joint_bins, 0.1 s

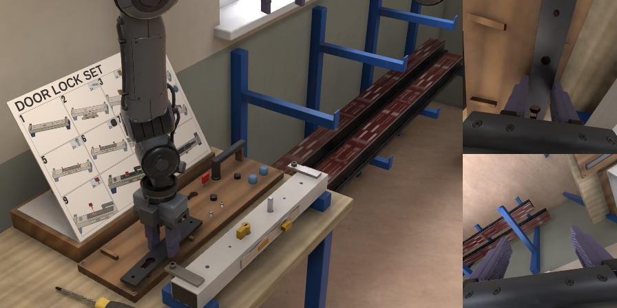R joints 30 -11 -23 78 6 -110 19, 547 -24 1226, 0 0 -100, 0 100 0, 94. L joints 43 64 -116 79 -19 -9 -140, 232 495 922, 0 0 -100, -90 -44 0, 35. Torso joints 771. Base. Camera -653 919 1719, 71 -47 -52, -55 -83 0

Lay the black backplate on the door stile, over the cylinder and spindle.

128 128 128 128 128 128 128 255 129 130 128 130 127 127 128 68 128 128 128 128
